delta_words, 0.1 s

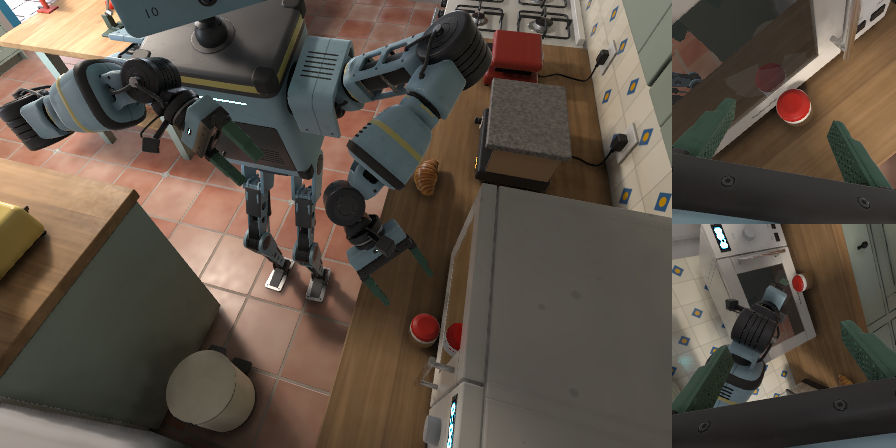R -180 460 447, 69 56 -45, -49 83 28, 105. L 107 645 300, 56 71 -43, -82 40 -40, 90. Camera 831, -4 82 57, 100 4 0

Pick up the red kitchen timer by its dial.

R right 14 down 15 near 7 tipnear 19 ccw 10 tipleft 4 L right 7 down 21 near 10 tipnear 6 ccw 11 tipleft 3
